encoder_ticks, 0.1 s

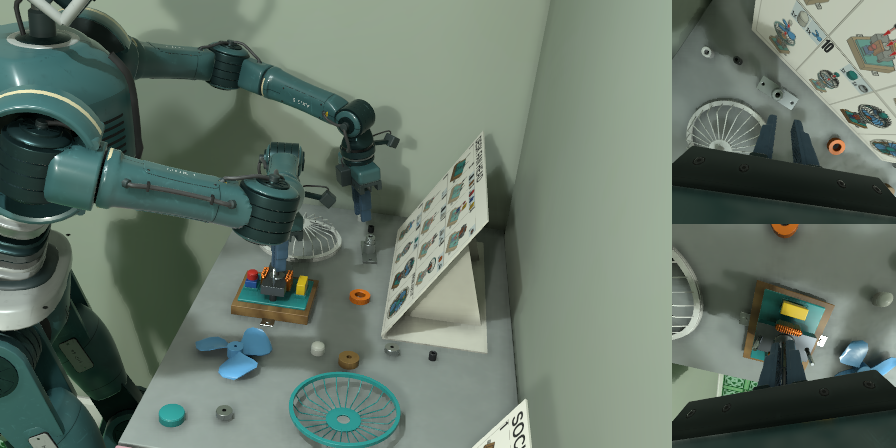R joints 77 1 -97 83 -103 81 -111, 403 80 85, 0 0 -100, 25 -97 0, 8. L joints 77 37 -87 75 -107 77 -126, 584 239 112, 17 5 -98, 25 -97 0, 22. Torso joints 443. Base. Camera 274 -1269 882, 15 87 -46, 99 -13 8
2919,2057,941,2990,880,2968,788,8,2920,2466,1059,2898,827,2918,620,22,443,0,0,2048

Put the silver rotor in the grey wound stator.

2920,2056,941,2989,880,2968,788,22,2912,2481,1056,2881,815,2891,592,27,443,0,0,2048
